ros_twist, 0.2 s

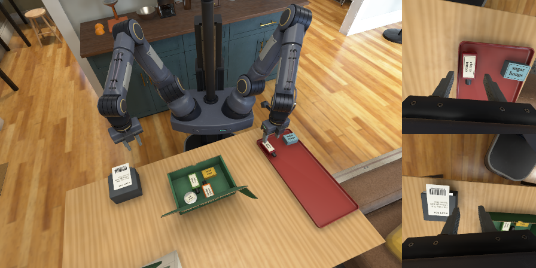R 414 -320 212, -2 0 -100, -49 87 1, 35. L 319 270 97, 0 0 -100, -39 92 0, 57. Base. Camera 915 -4 901, -62 -5 -78, 0 100 -6

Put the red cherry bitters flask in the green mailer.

right_twist: {linear: {x: 0.000, y: 0.000, z: 0.000}, angular: {x: 0.00, y: 0.00, z: 0.00}}
right_gripper: {position: 0.035}
left_twist: {linear: {x: 0.004, y: 0.000, z: -0.088}, angular: {x: -0.03, y: -0.03, z: 0.09}}
left_gripper: {position: 0.057}
cmd_vel: {linear: {x: 0.000, y: 0.000}, angular: {z: 0.00}}
